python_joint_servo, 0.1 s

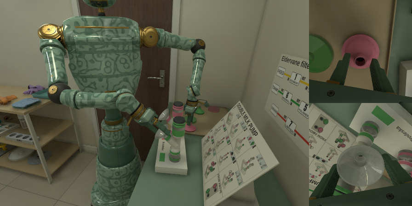R joints 47 -2 -72 75 59 -55 146, 437 197 978, 24 68 -70, -83 -23 -51, 79. L joints 9 85 -63 108 -134 47 70, 207 465 855, -1 0 -100, 71 -70 -1, 38. Torso joints 465. Base. Camera 976 12 1366, -88 25 -40, 27 96 0
right.servo_j([0.820, -0.032, -1.250, 1.308, 1.024, -0.956, 2.542])
right.gripper.move(0.079)
left.servo_j([0.156, 1.480, -1.104, 1.892, -2.346, 0.827, 1.217])
left.gripper.move(0.038)
torso.move(0.465)
base.move(0.000, 0.000, 0.000)

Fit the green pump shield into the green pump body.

right.servo_j([0.818, -0.029, -1.250, 1.311, 1.025, -0.954, 2.540])
right.gripper.move(0.073)
left.servo_j([0.150, 1.465, -1.107, 1.877, -2.364, 0.816, 1.229])
